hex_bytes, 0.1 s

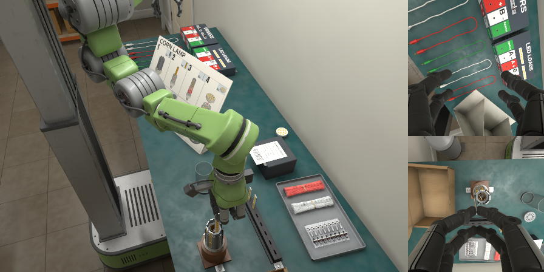R 43 632 365, 0 100 0, -31 0 95, 0, tips 18 -5 146, 18 7 147, -18 6 145, -18 -4 146. L -166 617 1378, 9 99 -4, 99 -10 -8, 80, tips 18 48 147, 18 -48 147, -18 -48 147, -18 48 147. Base. Camera 1656, -1 72 69, 100 1 0

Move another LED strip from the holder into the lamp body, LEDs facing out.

7F5804840800800800FFF8008008008008008008008008008008008008008008008008008005D3800800800800800800800800800800800800800800800
